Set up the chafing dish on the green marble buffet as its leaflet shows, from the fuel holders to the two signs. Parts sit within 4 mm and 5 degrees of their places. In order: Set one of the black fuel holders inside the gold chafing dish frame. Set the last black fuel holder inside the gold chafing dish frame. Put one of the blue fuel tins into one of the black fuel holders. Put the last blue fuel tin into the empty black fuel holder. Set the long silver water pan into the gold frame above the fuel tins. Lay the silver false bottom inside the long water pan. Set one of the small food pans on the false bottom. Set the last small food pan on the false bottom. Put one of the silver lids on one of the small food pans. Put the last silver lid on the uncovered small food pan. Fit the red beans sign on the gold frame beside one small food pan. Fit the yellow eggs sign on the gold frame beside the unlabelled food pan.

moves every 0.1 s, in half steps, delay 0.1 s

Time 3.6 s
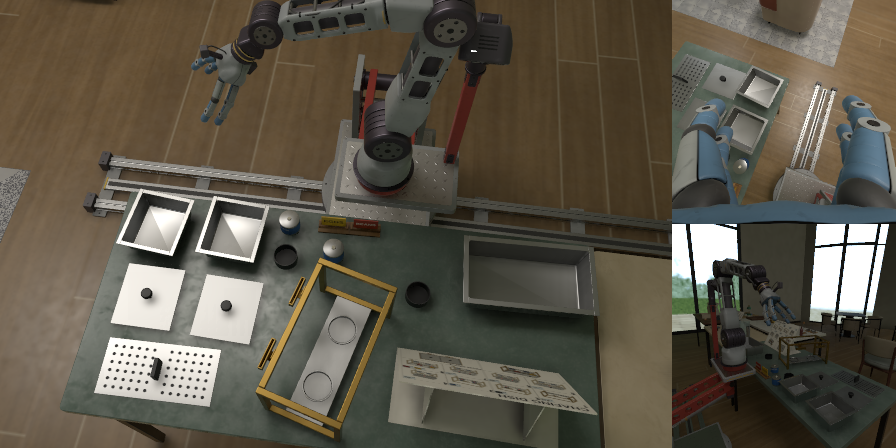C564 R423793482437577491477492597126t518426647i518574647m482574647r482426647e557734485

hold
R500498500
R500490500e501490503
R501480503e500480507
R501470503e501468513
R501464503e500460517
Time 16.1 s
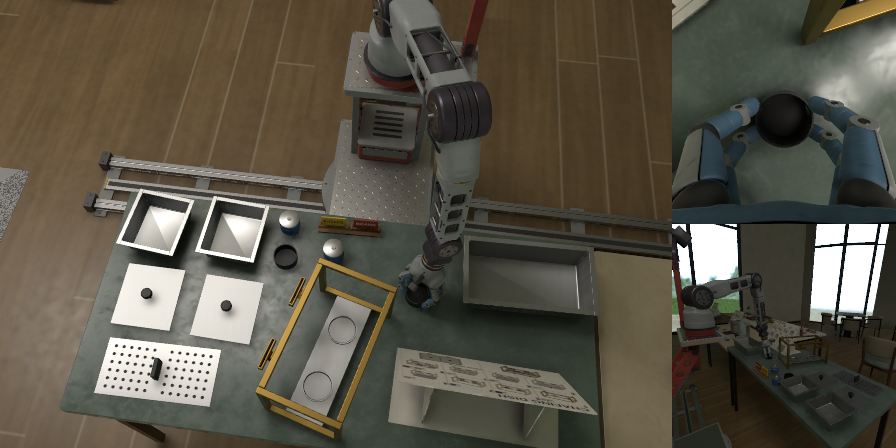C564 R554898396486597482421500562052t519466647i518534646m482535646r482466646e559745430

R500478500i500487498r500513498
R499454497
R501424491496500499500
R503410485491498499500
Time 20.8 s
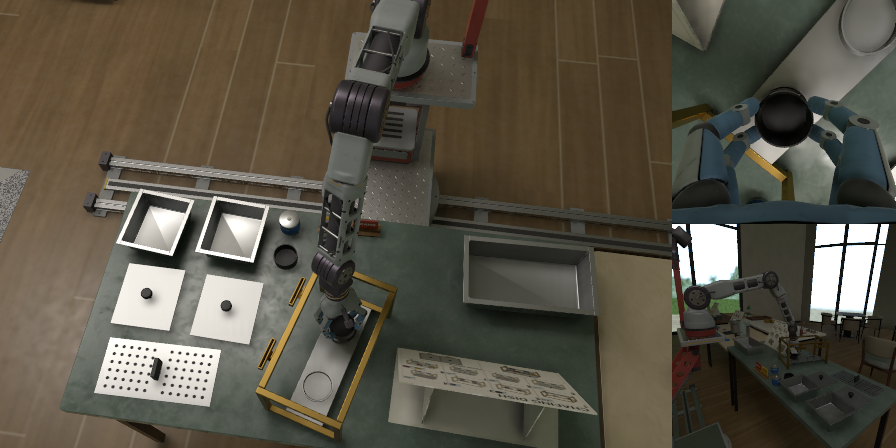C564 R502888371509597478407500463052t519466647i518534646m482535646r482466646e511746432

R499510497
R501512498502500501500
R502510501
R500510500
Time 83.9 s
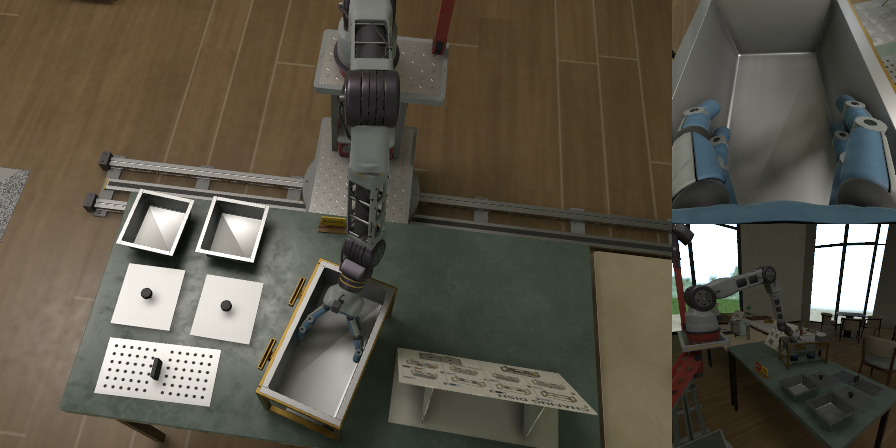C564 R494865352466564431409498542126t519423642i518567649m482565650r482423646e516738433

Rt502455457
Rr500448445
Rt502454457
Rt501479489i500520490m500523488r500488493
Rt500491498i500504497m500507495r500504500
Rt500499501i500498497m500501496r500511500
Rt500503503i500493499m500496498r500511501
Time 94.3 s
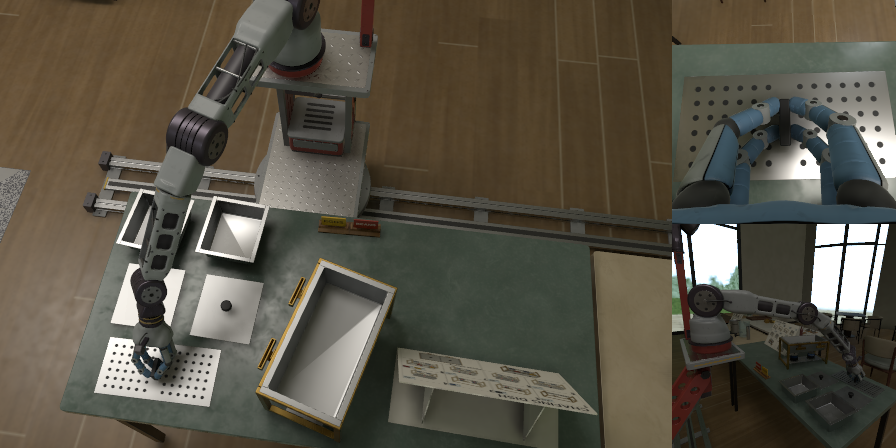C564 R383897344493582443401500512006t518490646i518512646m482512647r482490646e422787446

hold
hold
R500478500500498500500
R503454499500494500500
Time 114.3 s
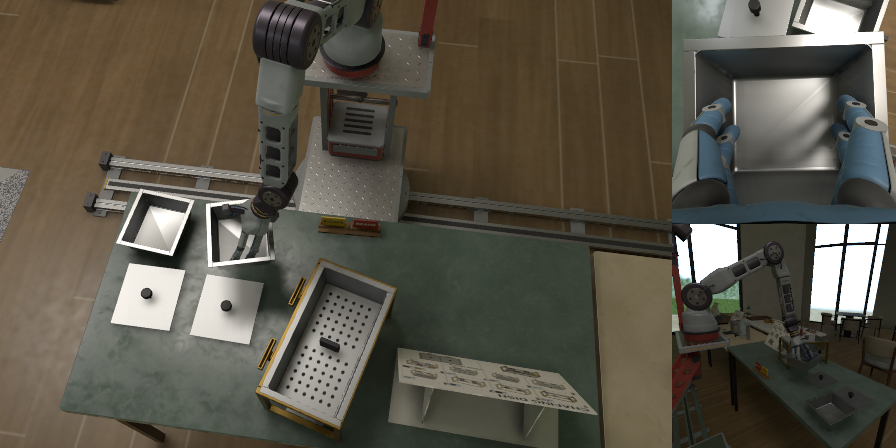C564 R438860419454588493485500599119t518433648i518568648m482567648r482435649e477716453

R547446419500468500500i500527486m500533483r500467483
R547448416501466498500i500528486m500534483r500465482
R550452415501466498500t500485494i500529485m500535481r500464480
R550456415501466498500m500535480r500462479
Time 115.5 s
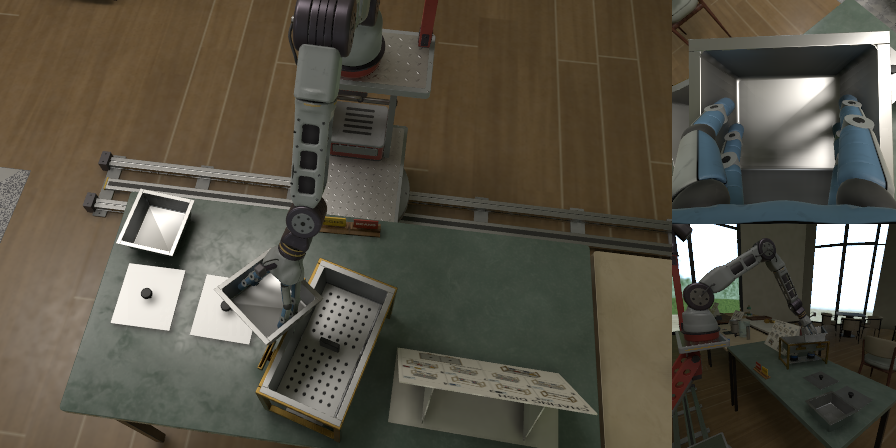C564 R462834364465580452429510569119t518436649i518571650m482570649r482439653e495709453

R559488448485480483500i500527481m500535476r500462477
R560498465492480480500t500481493i500524482m500533477r500463478
R550502483500484483500i500521484m500532478r500465479
R532504495503490488500t500480492m500530479r500465481
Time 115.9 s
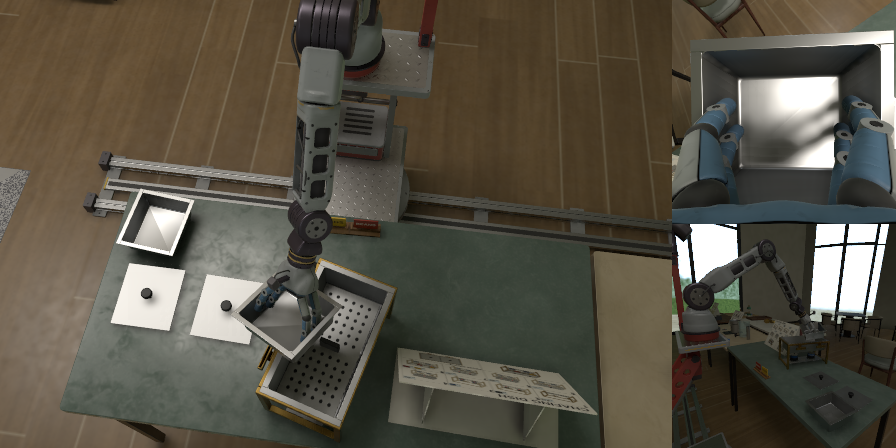C564 R474832354481579441422524557119t518437649i518573645m482571650r482439649e496710452

R521504502504494491500m500529480r500464482
R515506503504496493500i500523489m500527481r500462482
R516504501504496493500m500526482r500461481
R518504502503496492500t501483494i500525489m500526484r500460480
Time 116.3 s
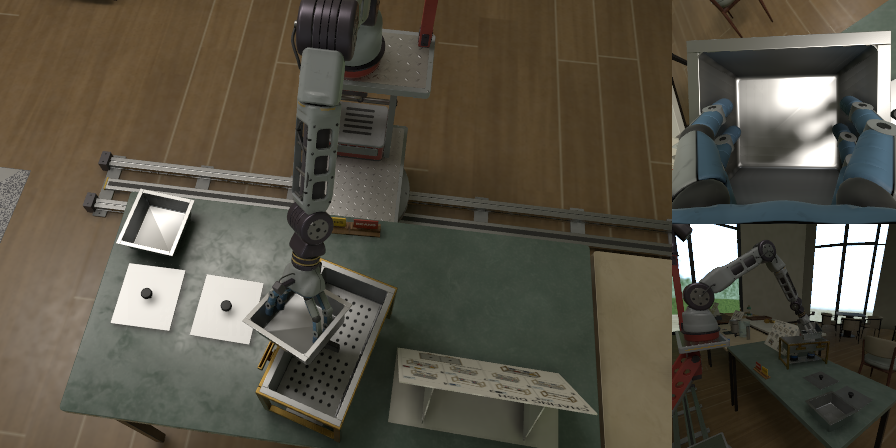C564 R478834355488581443421527555120t518434648i518570645m482569647r482436647e496711451

R519504503504496493500i500527488m500528485r500459479
R519510511512496493500t501485495m500529485r500458477
R519514515516496494500i500529486m500530485r500457476e504502498
R514518519521498497500t501486495m500531484r500456474
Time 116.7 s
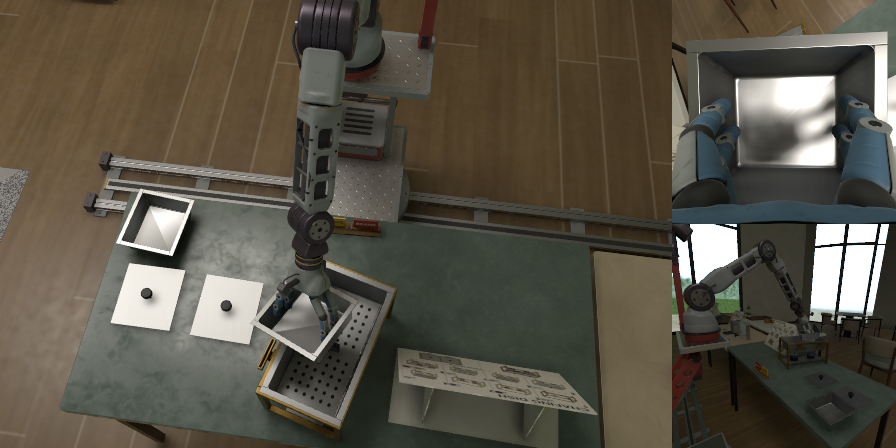C564 R482835356495584446420529553120t518433648i518569647m482568646r482435649e496711451

R506512531525500502500i500530484m500532484
R488534514528502509500i500531483m500533483r500455471
R474524517525504517500t500487496m500534483r500454470
R467496509514504522500i500532482m500535481
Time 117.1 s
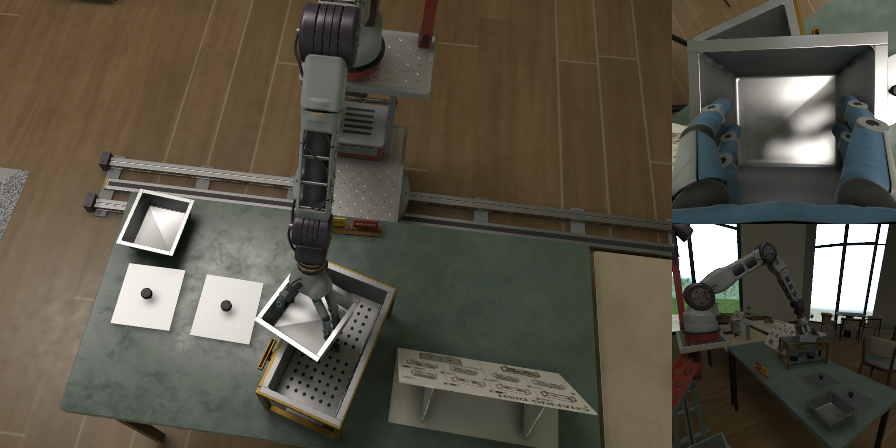C564 R482840361492591460420518557120t519433648i518570648m482568647r482436651e497713450

R461494479507502526500i500532482m500535480r500454470
R468486454499496526500i500532482m500535479r500454471
R489482427494488523500i500532481m500535479
R515486409494482516500r500455471
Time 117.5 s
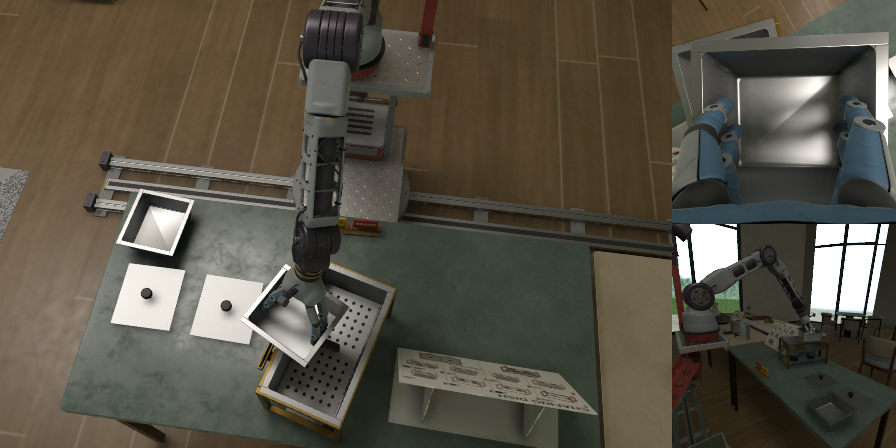C564 R475838356477590463418502557120t519435649i518571649m482570648r482437651e498716448

R539494406496478507500t500484494i500532479m500535478
R548500414499478502500m500535478r500454472
R542506430499482497500t500483494i500533478r500453473
R534508446499486497500t500482493i500533477r500452472
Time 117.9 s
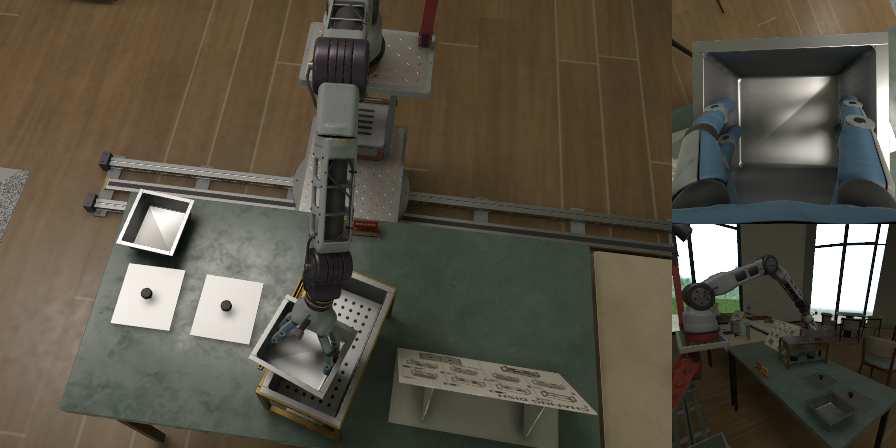C564 R482837337478588459410499545120t519435649i518571649m482571648r482438649e502726442

R521512466498492499500i500533478m500536478r500451471
R511514481t500482493i500531479
Rt500481493i500529480
R501500498t500481492i500527481m500537476
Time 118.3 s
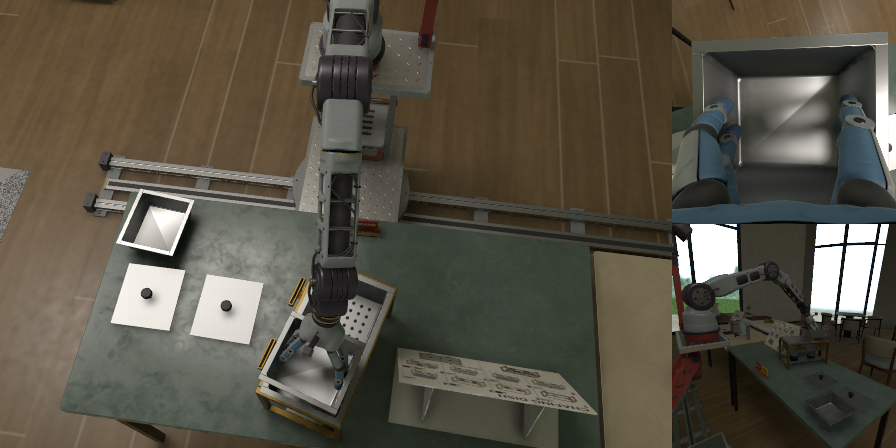C564 R486840331481588457408500540120t519435649i518571650m482570648r482437650e503734438

Ri500525482
Ri500523483m500540475
Rm500542473
Rt500484494i500526487
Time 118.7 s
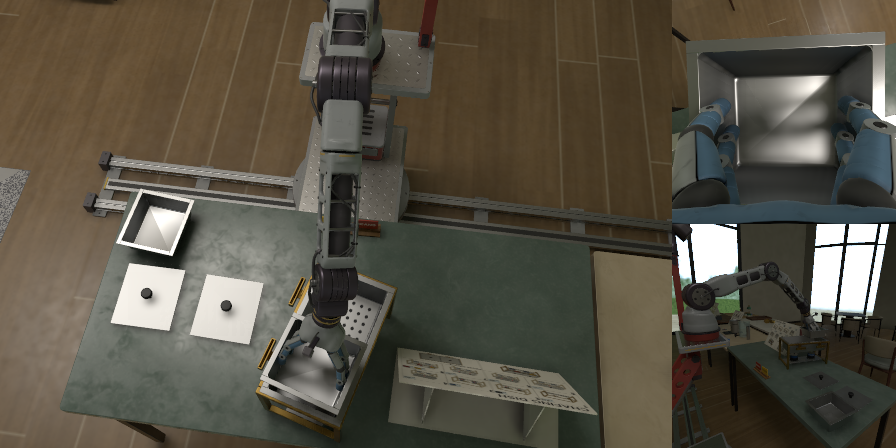C564 R486840331481588457408500540120t519432647i518568646m482567649r482434650e504734438

Rt500485494i500527487m500543472
Rt500485495i500528487m500543471
Rt500486495i500529486m500543471
Ri500529486m500543471
Rt500486495i500530486
Ri500530485
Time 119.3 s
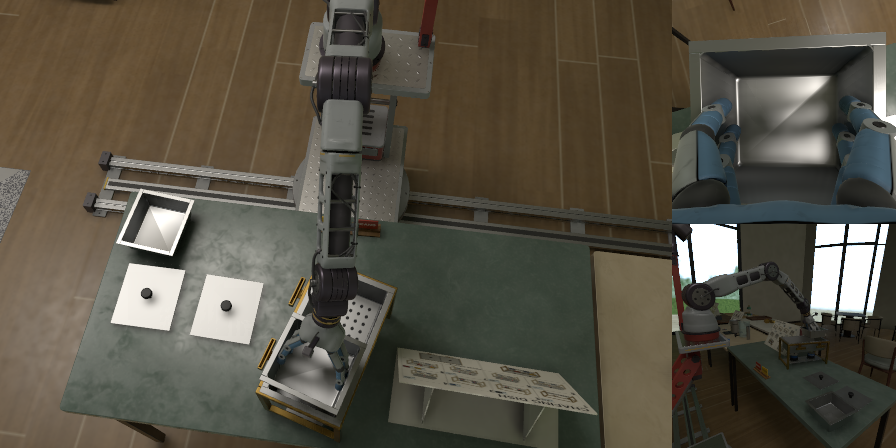C564 R486840331481588457408500540120t519434648i518570646m482569649r482436651e504734438

Ri500530484m500542471
R498506499500498500500t500485495i500530483m500541471
R498522499502498497500i500531482m500540472
R497542498503498495500t500486495m500539473
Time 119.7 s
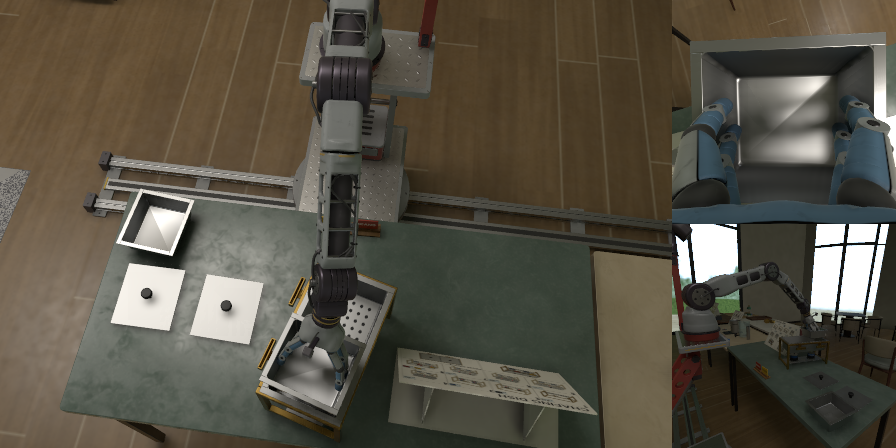C564 R486841331482588457408500539120t519434649i518571647m482569650r482436651e503735438

R498556499503498495500i500532482m500538475
R498560499503498495500i500532481m500536475
R500550500t499485495m500535477
R500538500i500533480m500534477
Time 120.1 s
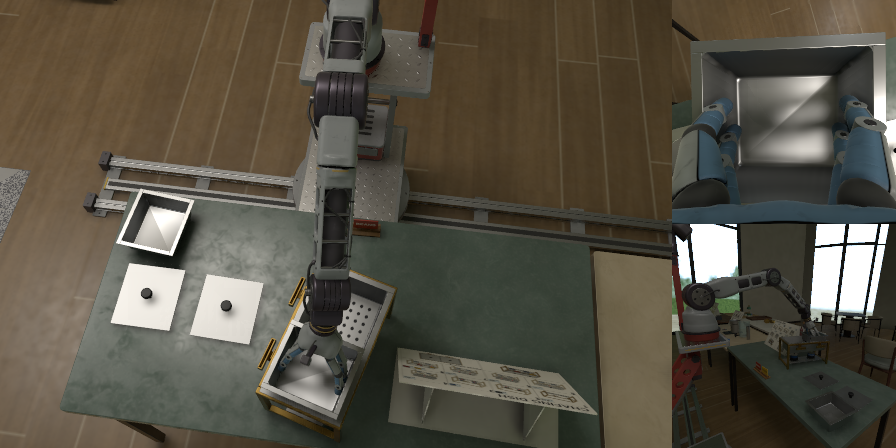C564 R486852331486590459408503539120t519434649i518571648m482569650r482436651e502743435

R502530501m500532478
R500526500i500534479m500531479
R500522500t499485494m500529480
R500518500i500535478m500527481
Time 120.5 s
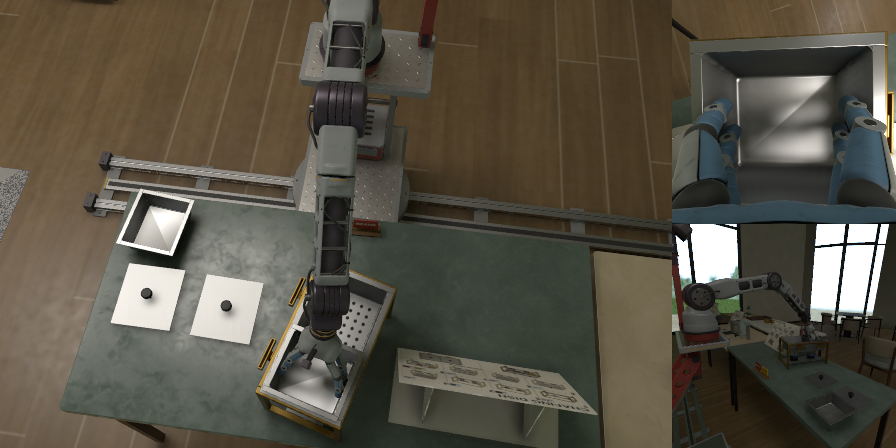C564 R486859331486590459408503539120t518433649i518570648m482569649r482435651e502748434

Rt499485494i500536478m500527484
Rm500528485
Rt500484493i500537477m500529485
Ri500537476m500530485
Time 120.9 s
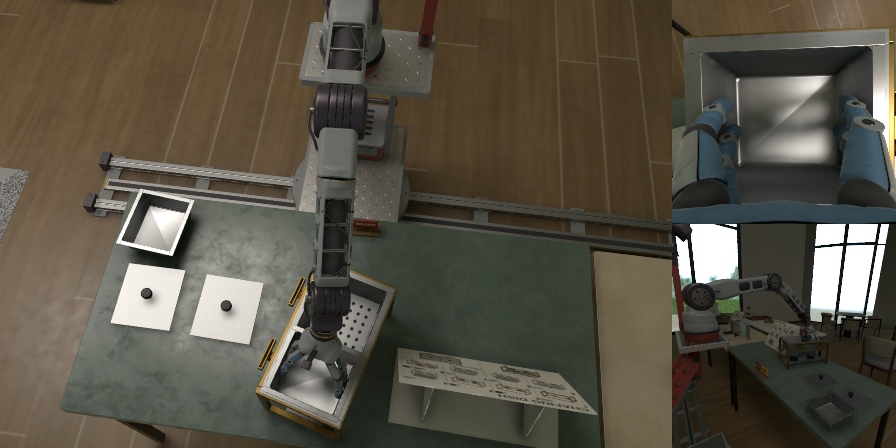C564 R486860330485590459408503539120t518434648i518570649m482569646r482436651e502749434

Ri500538475m500531485
Rt500496498i500514492m500504497r500478489
Rt500502499i500501497m500494500r500492495
Rt500506499i500495498m500488500r500499496
Rt500510500i500491499m500487501r500503498
Rt500510500i500490500m500494501r500508499
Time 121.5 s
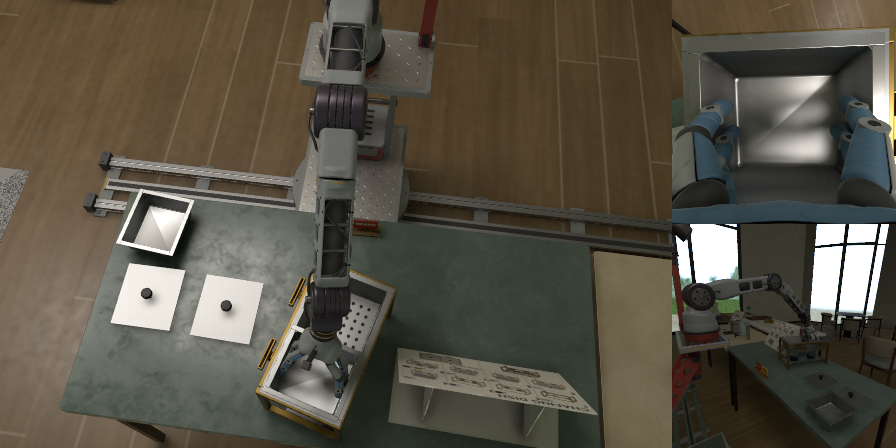C564 R486860331485590459408502539116t518436647i518568647m482563646r482435648e502750434

Ri500490499m500495500r500510499
Rt500499501i500494501m500491501r500506501
Rt500493500i500501500m500500499r500499500
Rt500496500i500499500m500501500r500501500
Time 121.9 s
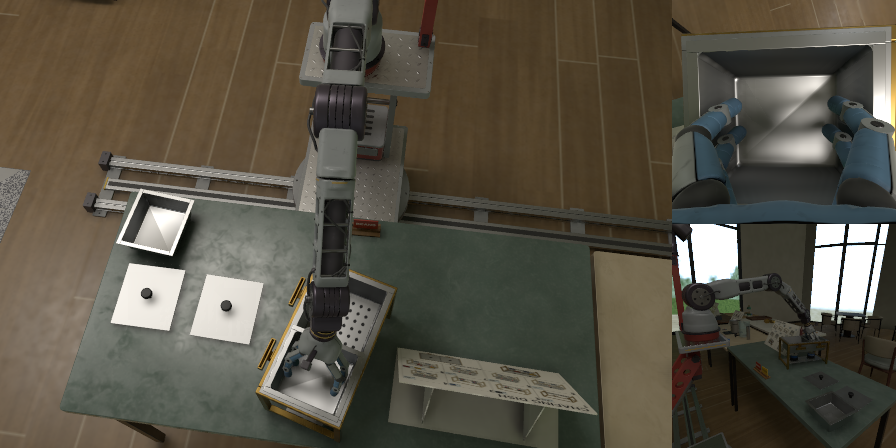C564 R486860331486590459408503538096t518445647i518556647m482554647r482444647e502750434

Rt500503499i500497499r500502499
Rt500506499
Rt500509500i500491500m500489500r500509500
Rt500501500i500499500m500499500r500501500
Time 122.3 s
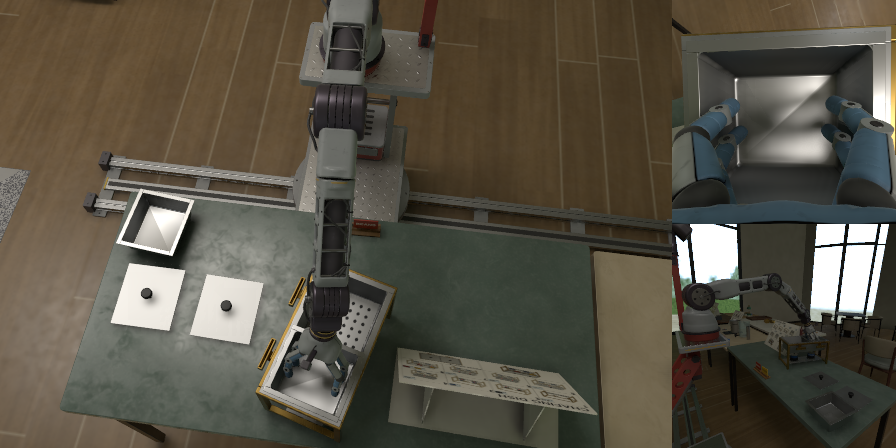C564 R486860331486590459408503539094t518444647i518554647m482555647r482445647e501750434

Rt500499500i500501500r500499500
Rt500498500i500504500m500505500
hold
hold
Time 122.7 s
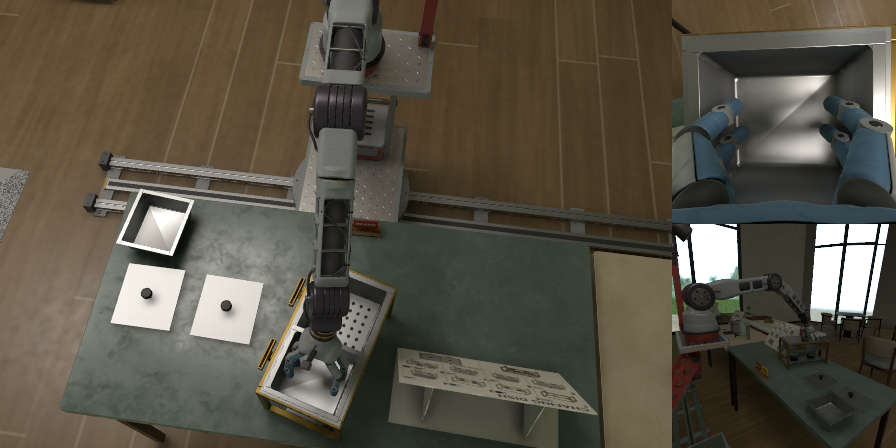C564 R486860331486590459408503539092t518446647i518554647m482553647r482447647e501749434

R500478500
R499452502t500501500i500499500m500499500r500501500
R493424507500502500500
R483416518500506500500t500501500
R462424542500512500500
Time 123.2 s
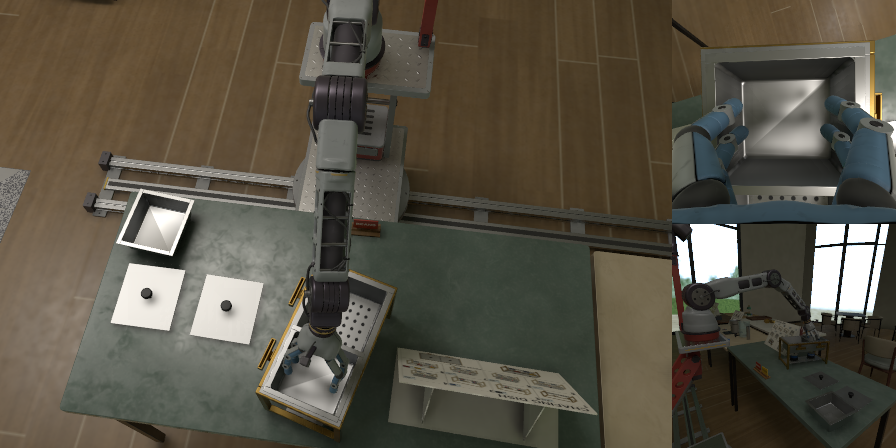C564 R485852331486590459408503539091t518446647i518553647m482553647r482447647e501743435

R443446567498518499500
R435470586499522494500
R445486593499520487500
R465492580496516478500
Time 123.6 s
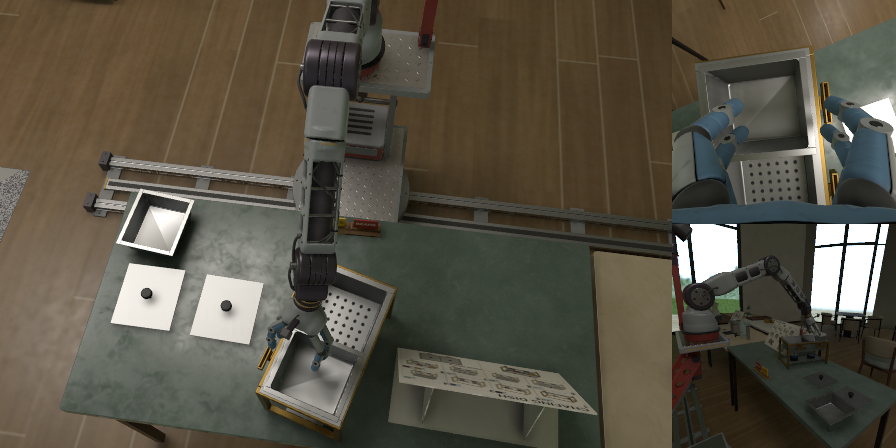C564 R476840343482590460413505549090t518447647i518553647m482553647r482447647e497726442

R480492559490512476500
R482486527483510482500
R472480505478510490500
R456476497476512500500
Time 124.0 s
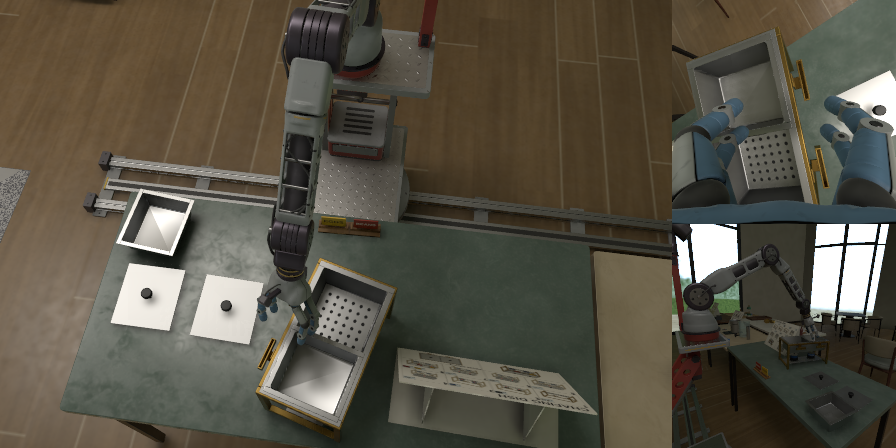C564 R470838356491589455420521556090t518447647i518553647m482553647r482447647e491715449

R445474496477512509500
R455484499484510509500
R471492504493508507500
R480498508498506506500
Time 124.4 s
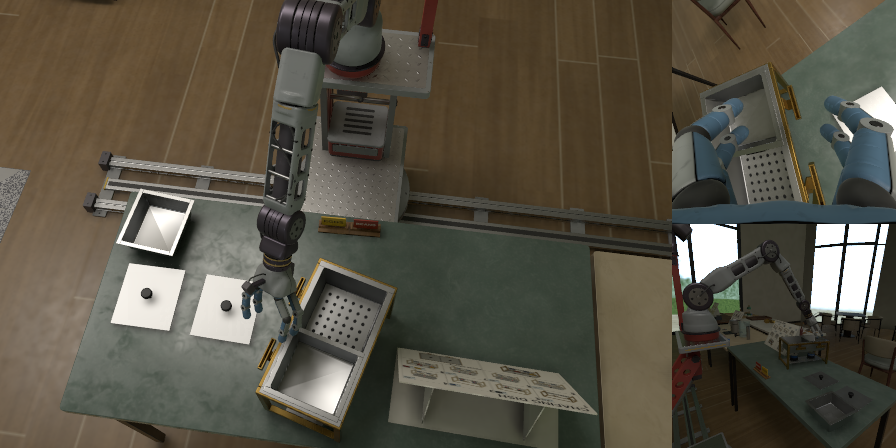C564 R461833354485581443423527558090t518447647i518553647m482553647r482447647e487713452

R480498508500506507500
R481500507501506506500
R484498506501506506500
R484496506501506506500
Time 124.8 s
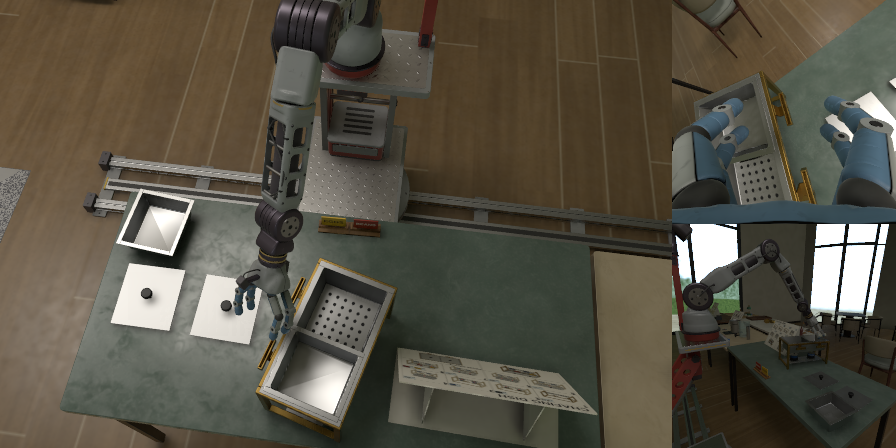C564 R457833356480579442425525560090t518447647i518553647m482553647r482447647e486712453

R484498506501506506500
R482498505499504504500
R484498506499504504500
R479498510499506504500
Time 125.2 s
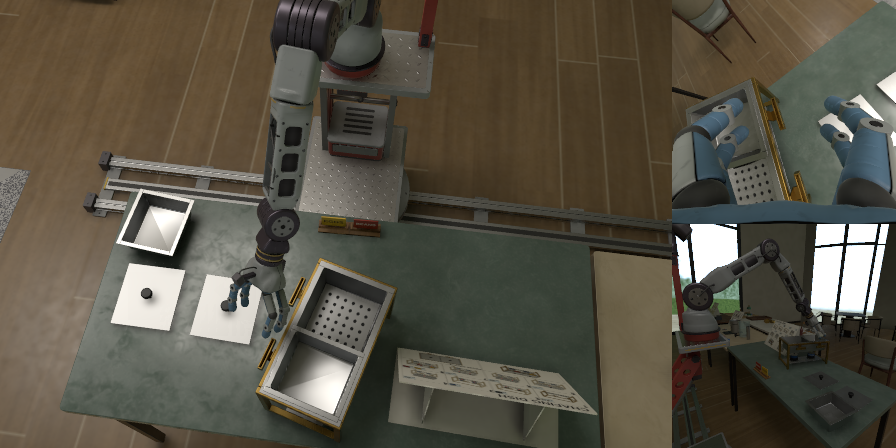C564 R453832357475578443426523563090t518447647i518553647m482553647r482447647e486712453

R455502530503516509500
R429508556508524513500
R423514578515528513500
R429522587518530510500
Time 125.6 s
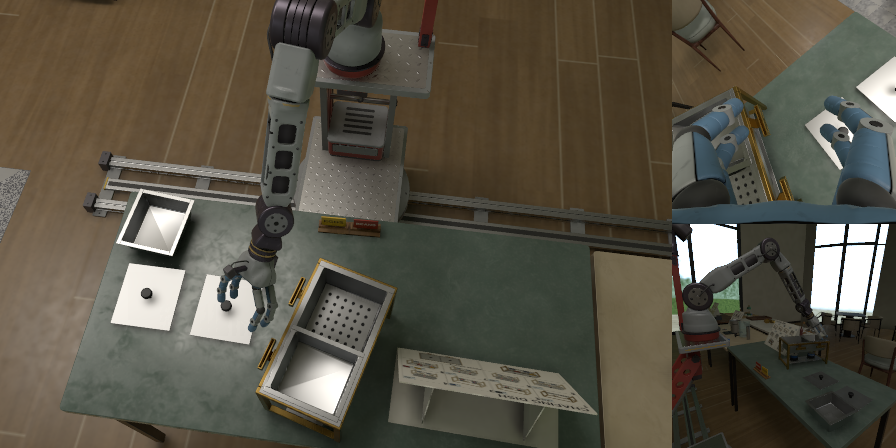C564 R445832363466578447431517570090t518447647i518553647m482553647r482447647e484711454

R440528592519530503500
R442532596517530500500
R445532596515530496500
R442534593512532496500
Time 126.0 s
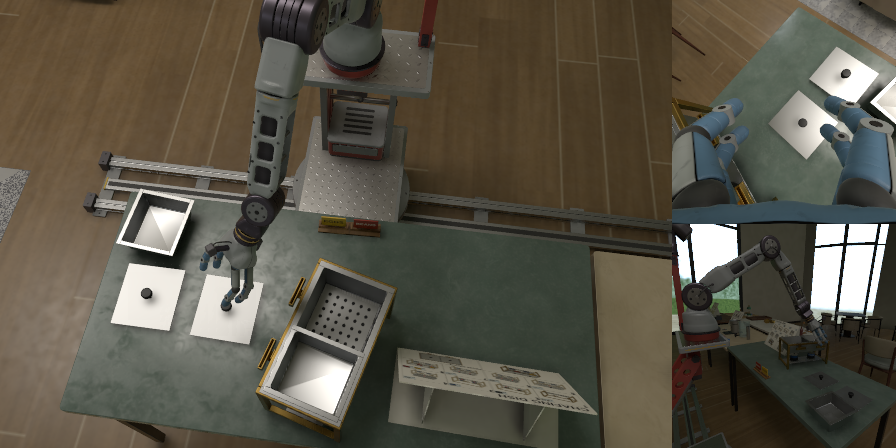C564 R431838382454582465447506584090t518447647i518553647m482553647r482447647e480710456

R437534590508534498500
R432534587503534502500
R427536583502532504500
R425536580501532506500
